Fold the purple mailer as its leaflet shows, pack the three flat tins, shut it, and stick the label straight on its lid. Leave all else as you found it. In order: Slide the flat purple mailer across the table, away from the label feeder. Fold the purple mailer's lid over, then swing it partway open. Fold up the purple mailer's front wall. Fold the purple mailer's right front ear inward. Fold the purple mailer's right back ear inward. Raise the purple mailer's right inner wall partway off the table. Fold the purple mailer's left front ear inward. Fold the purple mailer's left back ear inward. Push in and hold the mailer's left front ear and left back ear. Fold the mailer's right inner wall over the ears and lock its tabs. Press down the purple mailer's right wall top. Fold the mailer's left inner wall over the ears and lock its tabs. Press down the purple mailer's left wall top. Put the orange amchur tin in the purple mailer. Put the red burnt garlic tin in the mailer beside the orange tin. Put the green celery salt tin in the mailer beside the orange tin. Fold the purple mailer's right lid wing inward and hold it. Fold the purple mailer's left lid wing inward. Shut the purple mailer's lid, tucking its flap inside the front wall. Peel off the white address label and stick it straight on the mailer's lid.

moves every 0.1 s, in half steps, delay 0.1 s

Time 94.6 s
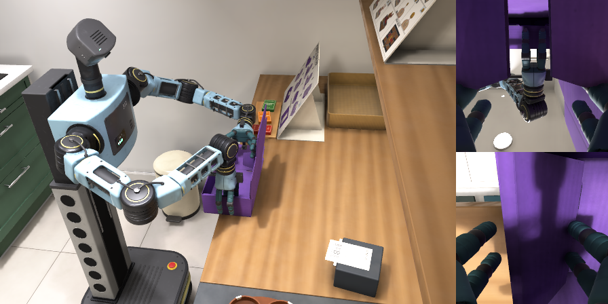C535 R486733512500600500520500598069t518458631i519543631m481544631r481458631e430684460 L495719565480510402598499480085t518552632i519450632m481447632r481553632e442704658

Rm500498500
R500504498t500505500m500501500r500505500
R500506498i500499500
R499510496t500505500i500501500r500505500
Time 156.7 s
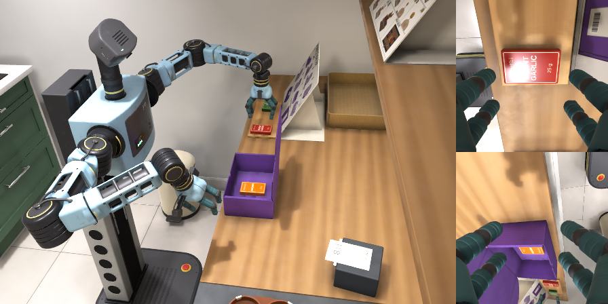C535 R471702476531589533411516542056t518464631i519536631m481537631r481464631e385669429 L521719630500600500597500477071t519544631i519457631m481457631r481543631e455666669

hold
hold
R498500498 L498500498
hold
hold
L496498499
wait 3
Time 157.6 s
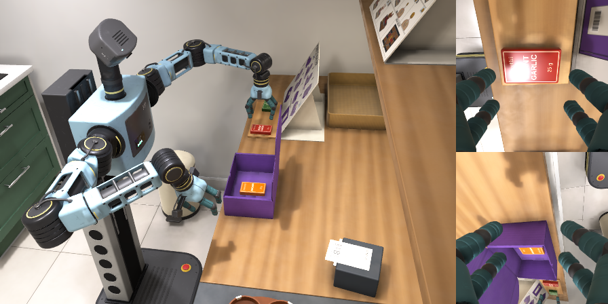C535 R471703476531589533411516542056t518464631i519536631m481537631r481464631e385669429 L521719629500600500597500477071t519544631i519457631m481457631r481543631e455666669

Lt500512500i500488500m500488500r500512500
R498498500 Lt500515500i500485500m500485500r500515500
Lt500513500
hold
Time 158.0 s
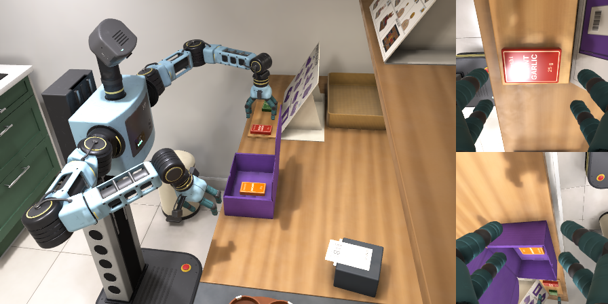C535 R471702476531589533411516542056t518464631i519536631m481537631r481464631e385669429 L521719629500600500597500477096t519557631i519445632m481445632r481555632e455666669

hold
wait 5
L498508500
L498524502
L499546504
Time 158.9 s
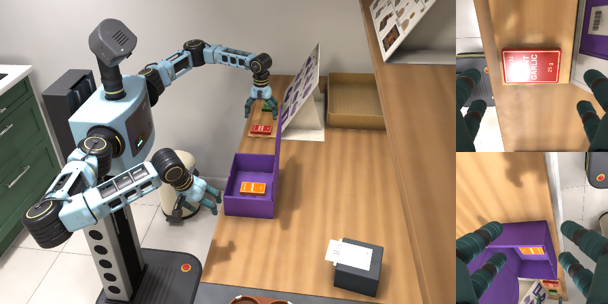C535 R471702476531589533411516542056t518464631i519536631m481537631r481464631e385669429 L521721629500600500597500477100t519558631i519442631m481442631r481558631e455666669

L499562506500498500500
L499568504
L498562502
L498552502
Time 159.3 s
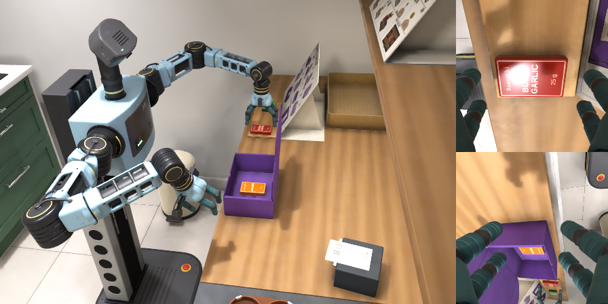C535 R471702476531589533411516542056t518464631i519536631m481537631r481464631e385669429 L521731630499600500598501478100t519558631i519442631m481442631r481558631e455669669

L496542501500500498500
L496530501
hold
hold
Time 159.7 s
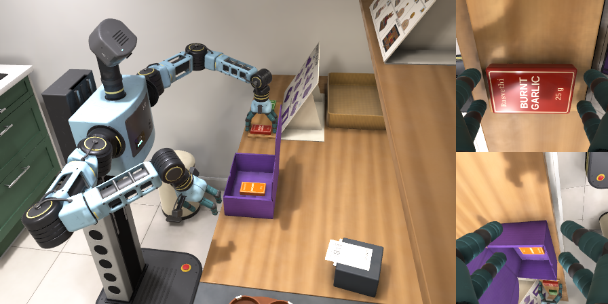C535 R471702476531589533411516542056t518464631i519536631m481537631r481464631e385669429 L521737630500600500598500478100t519558631i519442631m481442631r481558631e455670669

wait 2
Lt500494500i500505500m500505500r500495500
Lt500488500i500511500m500511500r500489500
Lt500488500i500511500m500511500r500489500
Lt500488500i500511500m500511500r500489500
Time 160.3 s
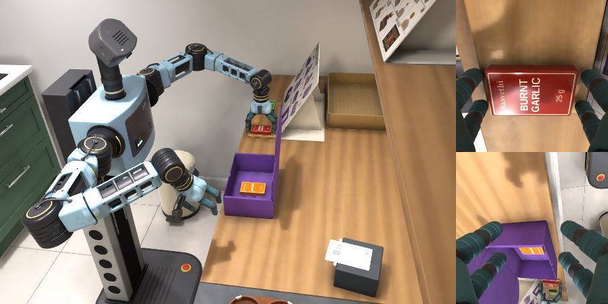C535 R471702476531589533411516542056t518464631i519536631m481537631r481464631e385669429 L521737630500600500598500478087t519551631i519448631m481448631r481552631e455670669

Lt500499500i500501500m500500499r500499500
Lt500496501i500506501m500506501r500495501
Lt500493501i500513501m500512501r500490501
Lt500490500i500516501m500516501r500486500
Lt500490500r500486500
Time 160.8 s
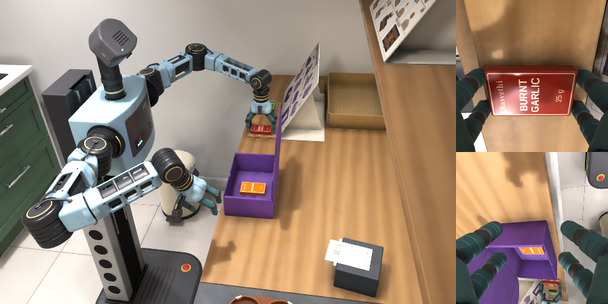C535 R471702476531589533411516542056t518464631i519536631m481537631r481464631e385669429 L521737630500600500598500478083t519548631i519449631m481450631r481549631e455670669

hold
Lr500487501
hold
L498496500
L498478500
L498454498
L497426484e503474495
L494408469e512472490
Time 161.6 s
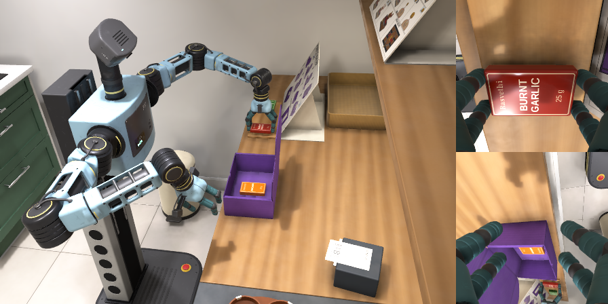C535 R471702476531589533411516542056t518464631i519536631m481537631r481464631e385669429 L521733630500600500598500478083t519548631i519449631m481450631r481549631e455669669

L492402438500498500500e525470479
L490406412e535470469
L485422389500496500500e547468457
L483436375
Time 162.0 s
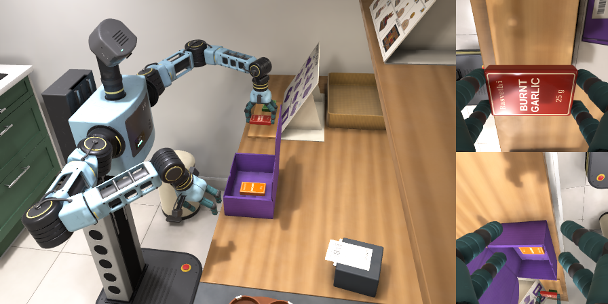C535 R471702476531589533411516542056t518464631i519536631m481537631r481464631e385669429 L520718620500600500598500479083t519548631i519449631m481450631r481549631e459664665

L481458365500496502500
L482474361
L481488357498496500500
L481494357
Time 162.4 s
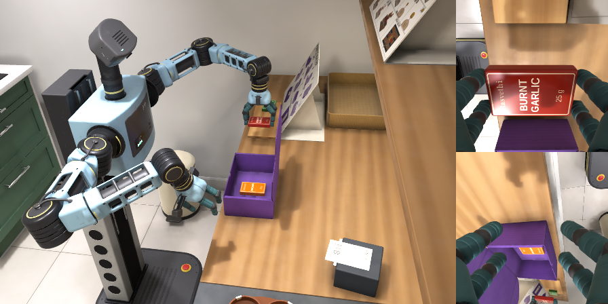C535 R471702476531589533411516542056t518464631i519536631m481537631r481464631e385669429 L517711599500600501598500481083t519548631i519449631m481450631r481549631e468660655

L479498355e554484408
L477500358498498500500e549484403
L475502358e545484394
L473502358
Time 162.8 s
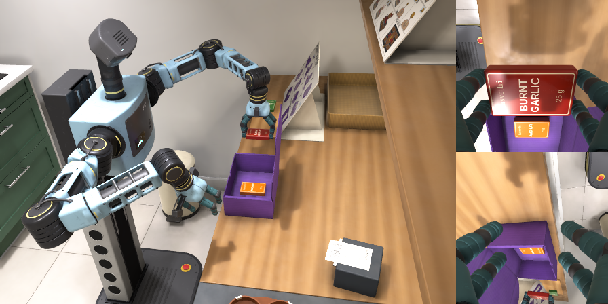C535 R471702476531589533411516542056t518464631i519536631m481537631r481464631e385669429 L514711575500600501598500483083t519548631i519449631m481450631r481549631e477657639

L473502358
L473502358
L473502358
L473502358
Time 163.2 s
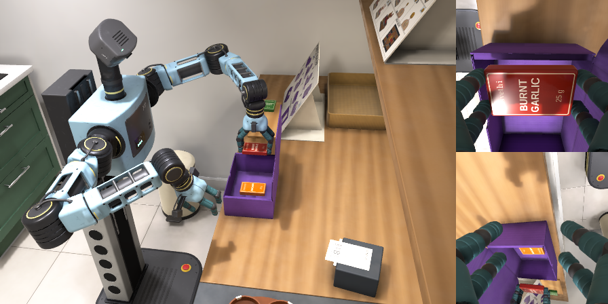C535 R471702476531589533411516542056t518464631i519536631m481537631r481464631e385669429 L510711552499600501599501483083t519548631i519449631m481450631r481549631e481657620

L473504358
L474512364
L479538388
L484568417
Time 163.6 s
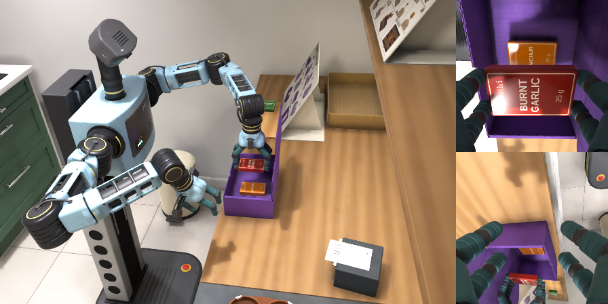C535 R471703476531589533411516542056t518464631i519536631m481537631r481464631e385669429 L506713529499600501598501483083t519548631i519449631m481450631r481549631e481658599

L491596453
L496608480
L497602496
L498586502
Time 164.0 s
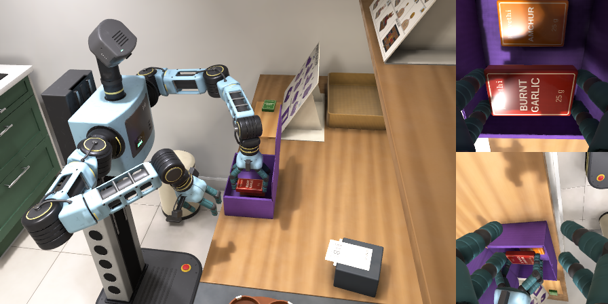C535 R471702476531589533411516542056t518464631i519536631m481537631r481464631e385669429 L505727521499600500599501483083t519548631i519449631m481450631r481549631e480666593

L499566504
L499548504
L499530504
L498514502
